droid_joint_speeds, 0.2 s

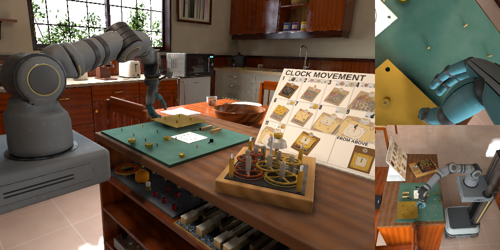R joints -6 67 50 52 -48 74 -134, 578 241 79, 64 -1 -77, -77 1 -64, 31, tips 13 18 105, 20 61 105, 5 61 105. Torso joints 590. Base. Camera -98 -657 323, 65 71 -26, 74 -67 1

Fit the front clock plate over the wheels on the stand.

[-0.09, 0.28, -0.10, -0.18, -0.05, -0.16, -0.05, 0.73, -0.004, 0.002, -0.001, -0.001, -0.009, -0.001, 0.000, -0.002, 0.003, 0.000, 0.000, 0.000, 0.00]
